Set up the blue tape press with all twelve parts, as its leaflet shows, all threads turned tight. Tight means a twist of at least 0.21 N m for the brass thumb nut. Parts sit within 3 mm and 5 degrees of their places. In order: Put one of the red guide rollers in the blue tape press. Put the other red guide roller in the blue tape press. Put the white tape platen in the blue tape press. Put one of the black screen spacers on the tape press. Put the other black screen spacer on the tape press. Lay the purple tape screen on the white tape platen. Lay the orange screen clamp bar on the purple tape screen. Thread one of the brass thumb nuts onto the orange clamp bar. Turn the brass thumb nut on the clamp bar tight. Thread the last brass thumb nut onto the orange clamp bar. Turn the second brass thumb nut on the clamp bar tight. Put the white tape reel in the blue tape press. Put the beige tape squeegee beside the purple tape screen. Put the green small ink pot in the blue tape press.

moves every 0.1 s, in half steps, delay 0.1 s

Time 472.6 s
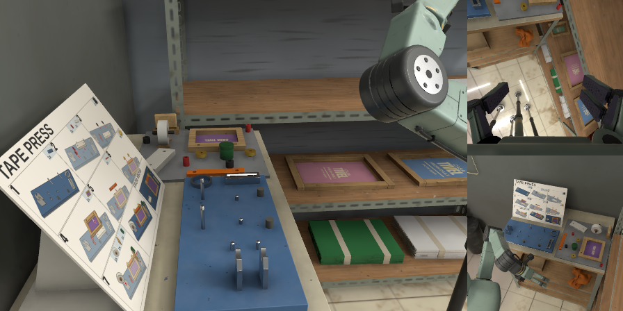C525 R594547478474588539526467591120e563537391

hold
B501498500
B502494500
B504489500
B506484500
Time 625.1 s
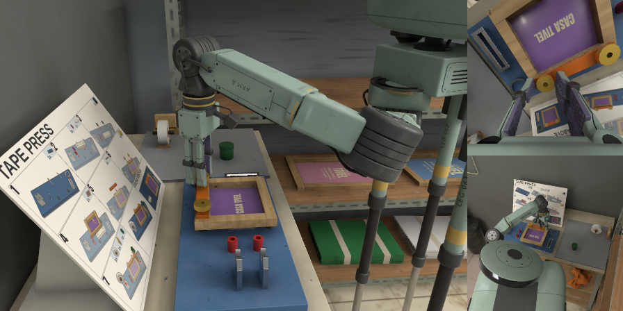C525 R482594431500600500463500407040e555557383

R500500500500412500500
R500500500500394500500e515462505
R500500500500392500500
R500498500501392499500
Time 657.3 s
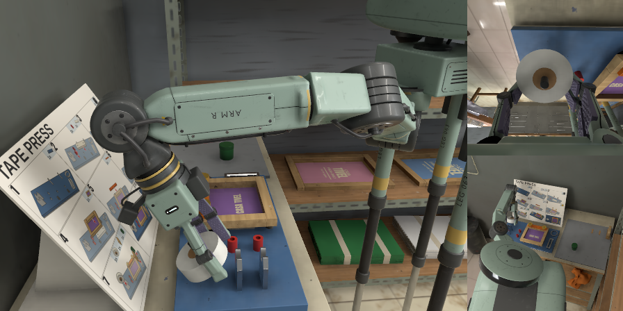C525 R493597367547588505490500600071e550543391

R501526501e503508494
R500518500
R500510500
R500504500500500500521
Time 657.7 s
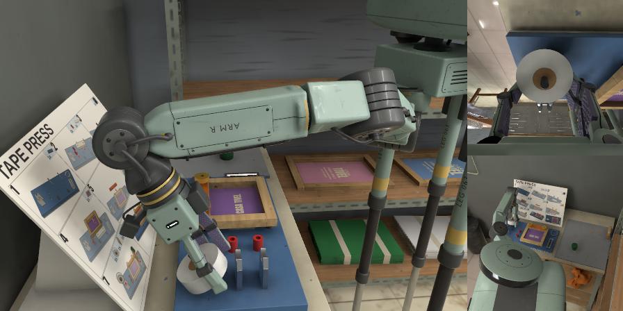C525 R493602367547588504490500600071e550544390

R500502500
hold
R500500500
hold
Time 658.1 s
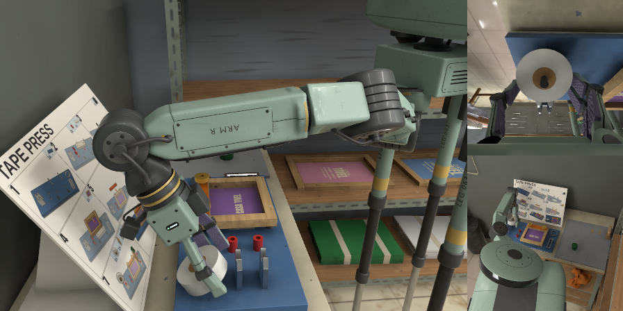C525 R493602367547588504490500600089e550545390

hold
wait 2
R500500500501500504500
R499500499500500508500
R499500499497500517500
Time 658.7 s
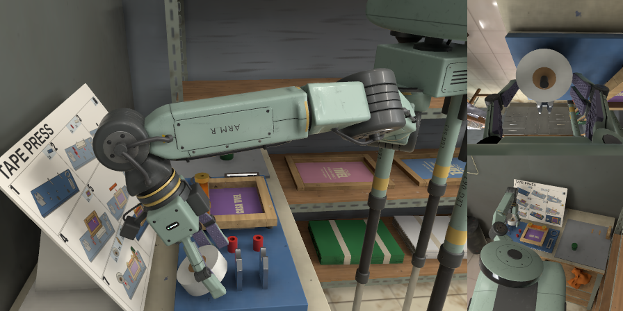C525 R493602367546589505490500600093e551545390

R497502500497500525500
R496500498498500530500
R494500500499500534500e571488476
R494502500498500535500e577504470
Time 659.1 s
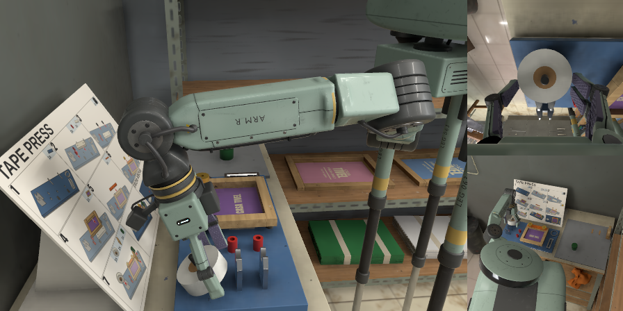C525 R492602366530595502490500600093e561540387

R496502498496500537500e578516469
R496500498498500535500e577526470
R496500498498500535500e576534472
R496502498498500535500e573540475
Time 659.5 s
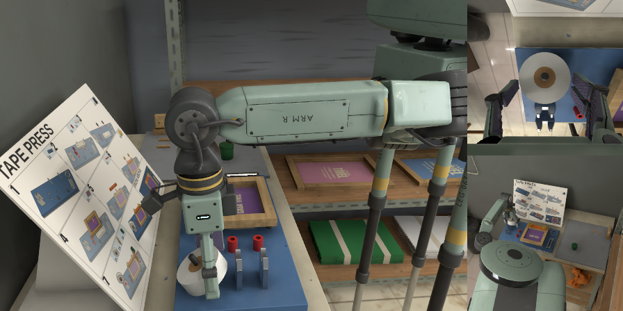C525 R491602366504600500491500600093e578543381

R494502500498500535500
R494500500498500535500
R494502500498500535500
R496502498496500537500
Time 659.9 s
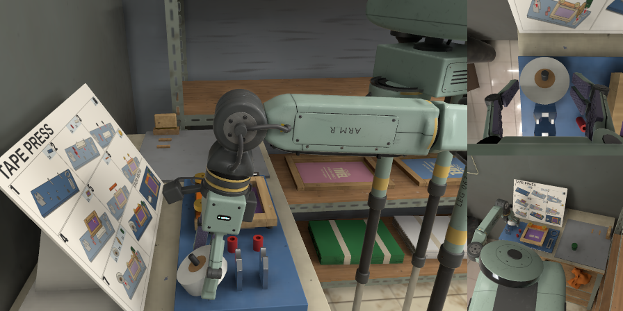C525 R490603366477597498491500600093e593550377

R496502498496500534500
R496502498496500534500
R496502498498500532500
R497500500499500528500
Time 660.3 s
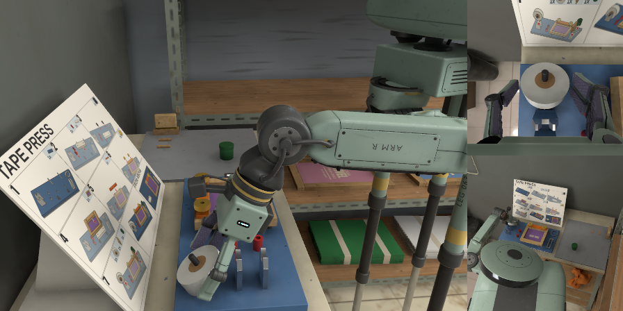C525 R489603366452588495490501600093e608557376

R497500500498500524500
R497502500498500516500
R500502500500500508500
hold
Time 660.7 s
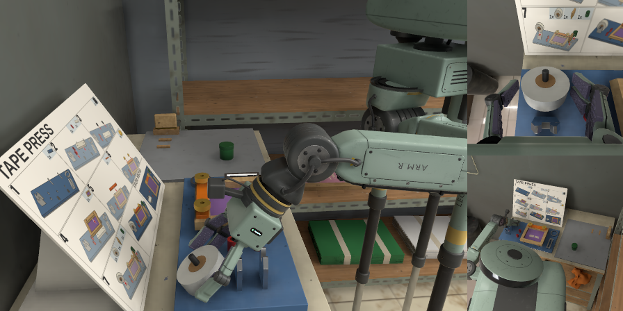C525 R488603366438578494490500600093e616564376

R500500500
hold
R500500500499500501500
hold
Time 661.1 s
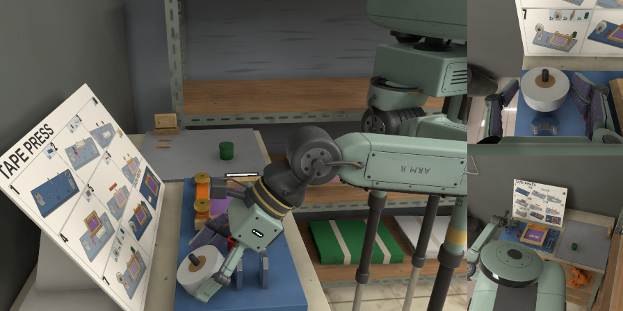C525 R488603366436577494490500600093e617565376

hold
R499500501500500500469
hold
R500500500
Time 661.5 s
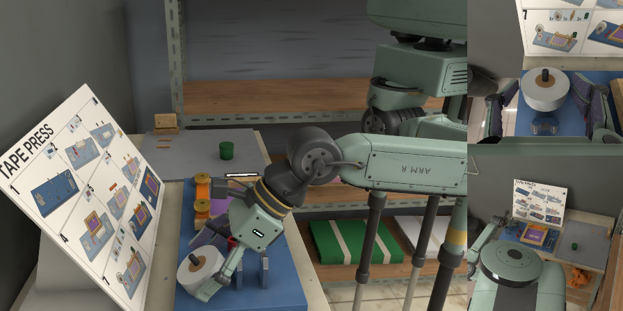C525 R488603366436576493490500599091e617565376

hold
hold
hold
hold
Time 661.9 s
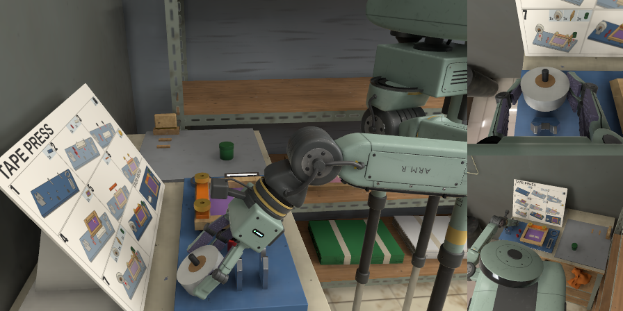C525 R488603366436576493490500599074e617565376

hold
R500498500
R500490500501500499500
R500478500502500496500
R503470500500500489500
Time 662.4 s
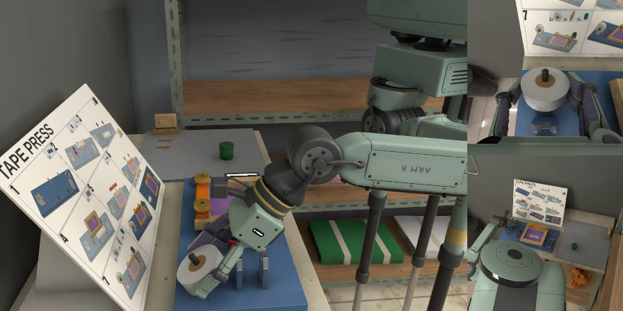C525 R488602366436577494490500599074e617564376

R504466499502500479500
R506466500502500470500
R507468502504500466500
R507468502504500463500
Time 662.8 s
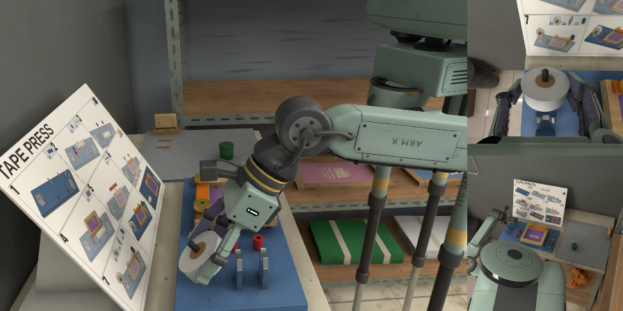C525 R489595366448585495490500600074e610555377

R510472502504500463500
R513476502504500463500e432474504
R516478502504500463500e432490501
R518482502502498462500e435484507
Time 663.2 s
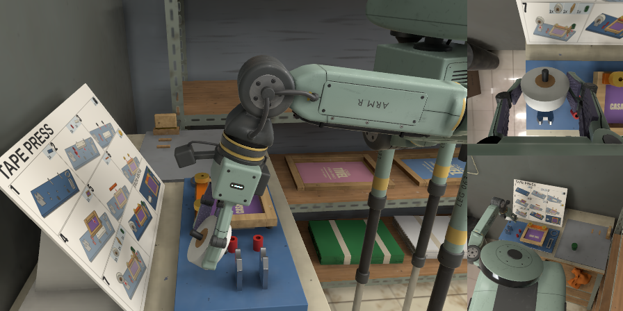C525 R491589366473596498490500600074e596546378

R523484503502498462500
R525486503502500465500
R530488502504500463500
R534494504504500463500
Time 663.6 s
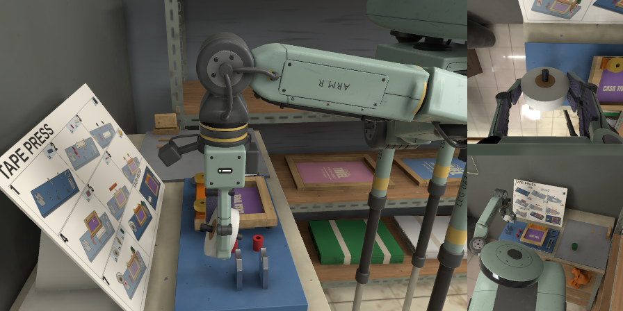C525 R496585367500600500490500599074e584542380

R535496502502500465500
R532496502501500469500
R525496503501500475500
R517498503500500483500
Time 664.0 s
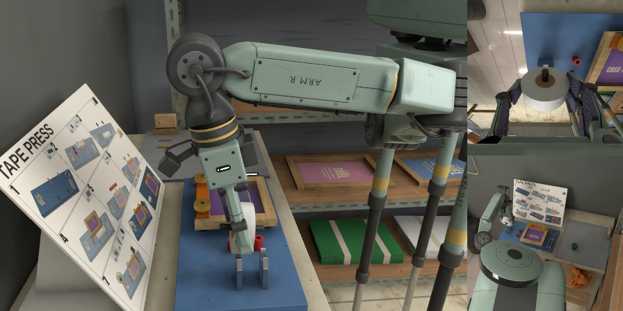C525 R503584367526597502490501599074e575539383

R510498502502500490500e491490508
R506498500
hold
hold
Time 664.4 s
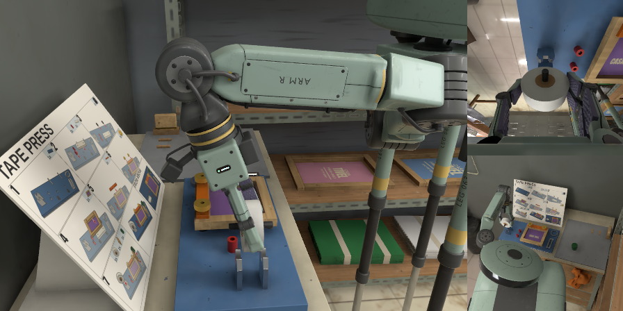C525 R506583368534594503490501599074e573538384

hold
R500506500
R501512501
R501514501
R500514500
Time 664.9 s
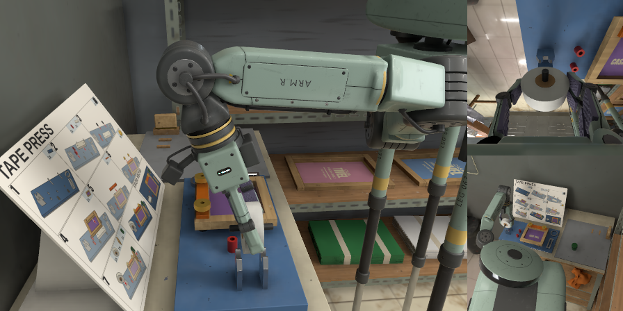C525 R506585368534594503490501600074e573538384

R500516500
R500518500
R500524500
R500530500
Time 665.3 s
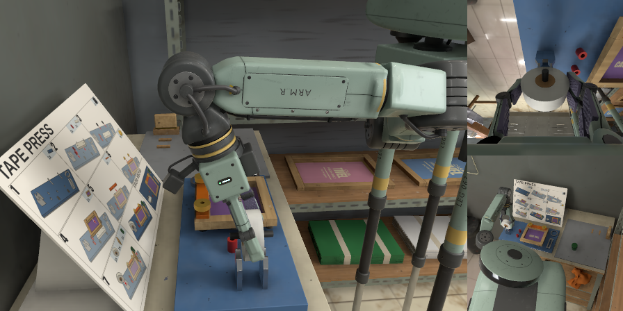C525 R506588368534594503490501600074e574540383

R500530500
R500528500
R500524500
R500520500
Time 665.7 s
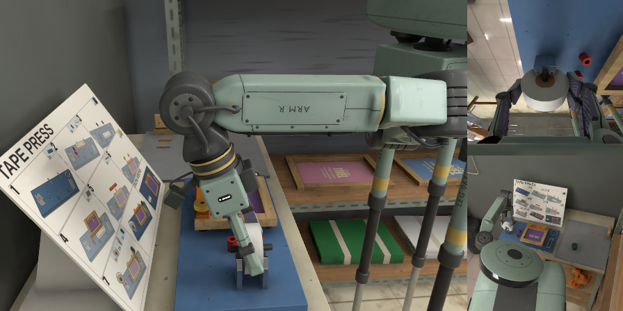C525 R506595368534594503490501600074e574543382

R500516500
R500514500
R500508500
hold
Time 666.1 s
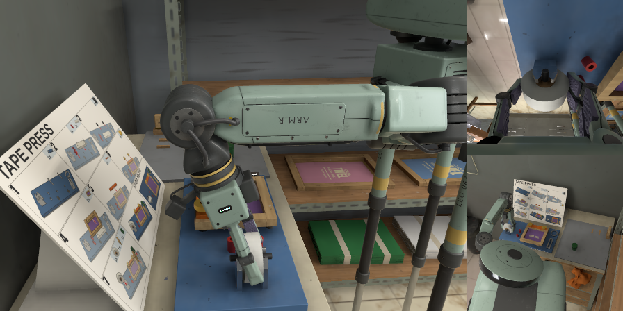C525 R506599368534594503490501600074e575544381

hold
R500502500499500499511
hold
hold
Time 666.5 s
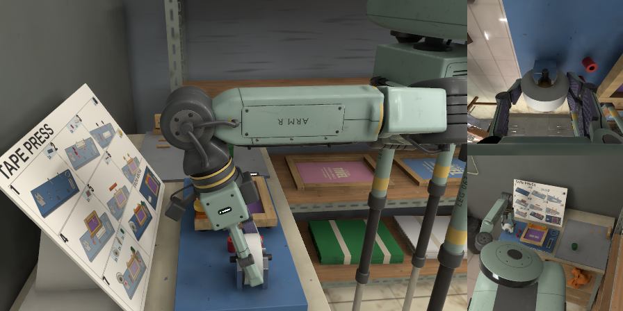C525 R506599368534594502490501599075e575544381

hold
hold
hold
R500492500
R500480500
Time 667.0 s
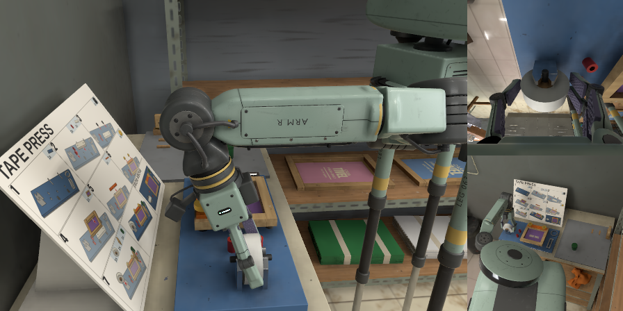C525 R506599368534594502490501599085e574544381

R500462500
R500444500
R494436511500500500503
R487444529500500500503
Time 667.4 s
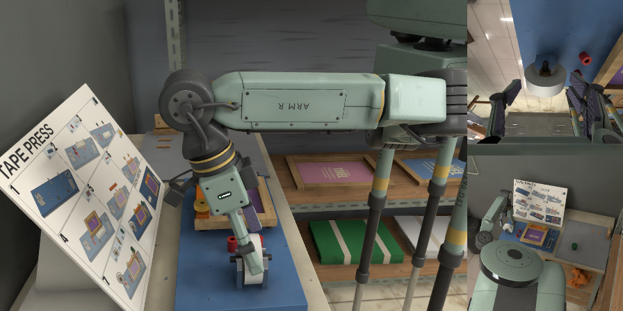C525 R506591368534594502490501599085e574541383

R478458552
R470480573
R464492587
R461498593
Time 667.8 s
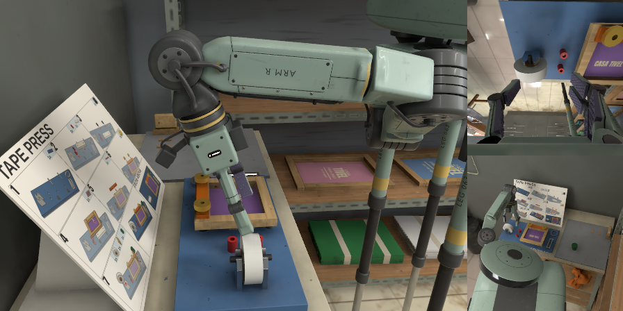C525 R502582379534594502490501599088e570536386

R460500594503500500500
R461500595504502502500
R458500598503506503500
R460500600504510504500
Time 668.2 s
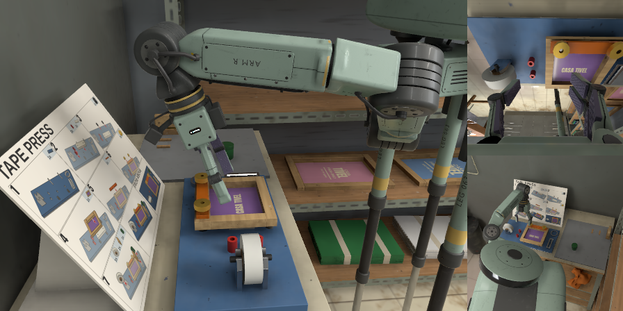C525 R493582400534594503491501600088e562535390

R460502600507512507500
R460502597508516509500
R463500597508520509500e458498526
R463502597510522510500e460498527
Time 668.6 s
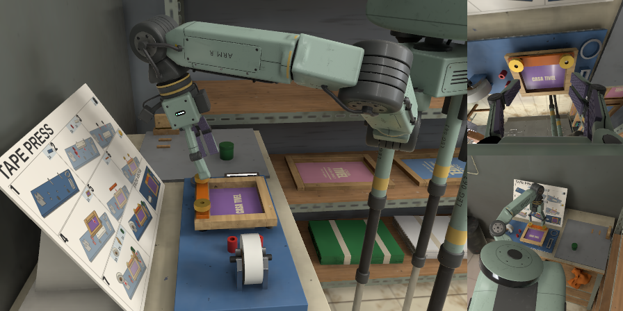C525 R484582422530595503501497600088e552535395

R463502597511526512500
R463502597511530514500
R463502594511530514500
R463500594511532514500
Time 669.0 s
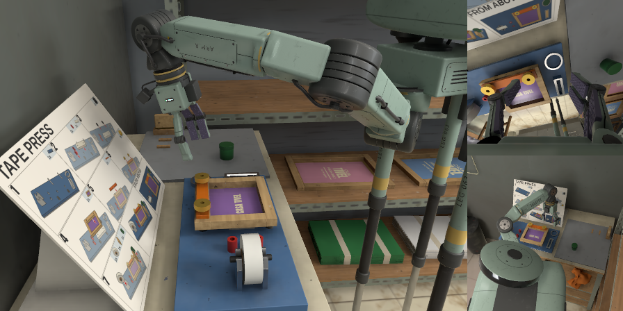C525 R476582443523597505521491597088e542536401

R464500593510532513500
R466502591510532513500
R466502591510532513500
R466500591510534513500
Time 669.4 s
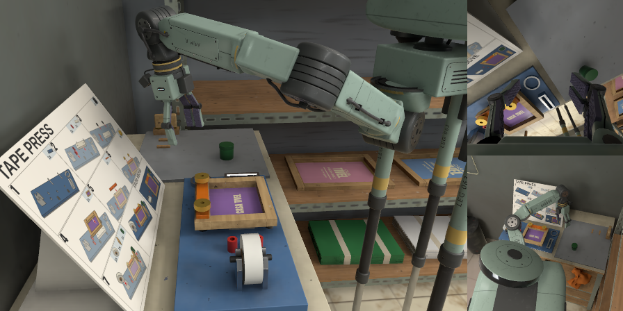C525 R468582464515599507545487588088e532538409

R467500593510534513500
R468502591508532511500
R467502590508532511500
R466500591508534511500
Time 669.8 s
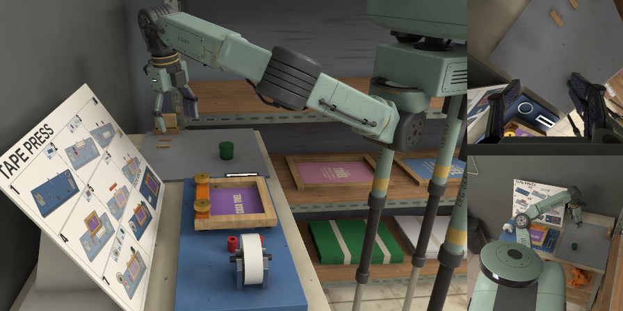C525 R461582484509599511567486573088e522541421

R468500591507534513500
R470502590507534510500
R468502591507534510500
R467502590507534510500
